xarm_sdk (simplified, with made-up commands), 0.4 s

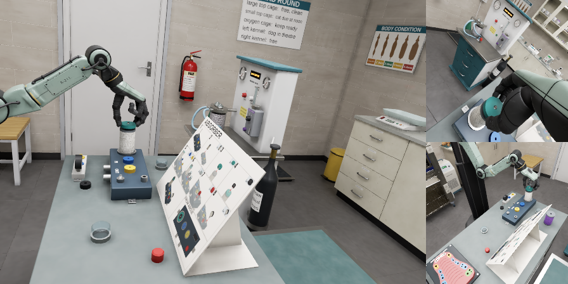R 461 443 171, 1 0 -100, 60 80 0, 47, tips 20 21 149, 31 87 150, 8 86 150, -14 52 68. Base. Camera 1038 -528 524, -23 92 -33, 95 29 15
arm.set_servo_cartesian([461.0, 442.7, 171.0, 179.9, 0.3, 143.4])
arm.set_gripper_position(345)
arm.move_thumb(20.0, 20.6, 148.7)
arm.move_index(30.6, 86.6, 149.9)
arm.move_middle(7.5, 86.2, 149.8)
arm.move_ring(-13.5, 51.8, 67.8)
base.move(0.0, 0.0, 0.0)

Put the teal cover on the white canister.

arm.set_servo_cartesian([461.0, 442.9, 162.5, 179.9, 0.3, 143.4])
arm.set_gripper_position(291)
arm.move_thumb(20.0, 19.6, 148.7)
arm.move_index(30.6, 85.6, 149.9)
arm.move_middle(7.5, 85.2, 149.8)
arm.move_ring(-13.5, 51.9, 67.9)
